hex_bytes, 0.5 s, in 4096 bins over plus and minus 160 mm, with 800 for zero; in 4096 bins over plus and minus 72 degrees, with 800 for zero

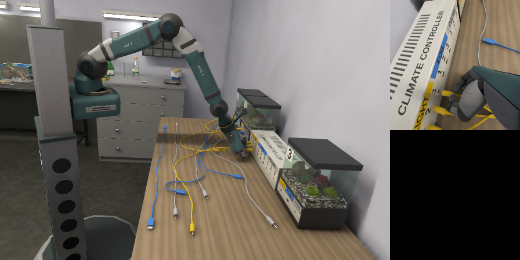R 262 463 1014, 63 57 52, 2 66 -75, 1, tips 18 34 107, 19 55 110, 7 45 63. Base. Camera 491, 3 35 94, 100 -8 0

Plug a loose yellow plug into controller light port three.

7D77FB7DB800800800FFF7E87518847DA87489180080D7EB800800800
